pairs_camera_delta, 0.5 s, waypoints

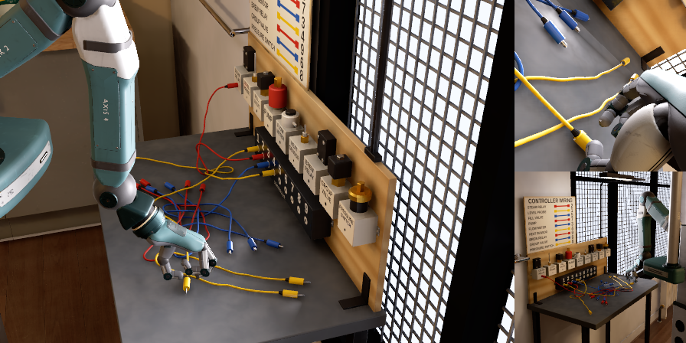R -131 210 1224, 5 93 37, 100 -6 4, 11, tips 17 29 106, 18 66 108, 6 44 74. Base. Camera 808, 0 -87 -50

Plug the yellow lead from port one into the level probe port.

position x=-3 y=+18 z=+12 rotation rx=+0.0 ry=+0.1 rz=+0.1 grip=+1 thumb thumb_x=-1 thumb_y=+0 thumb_z=+0 index index_x=+0 index_y=+0 index_z=+0 middle middle_x=+0 middle_y=+0 middle_z=+0
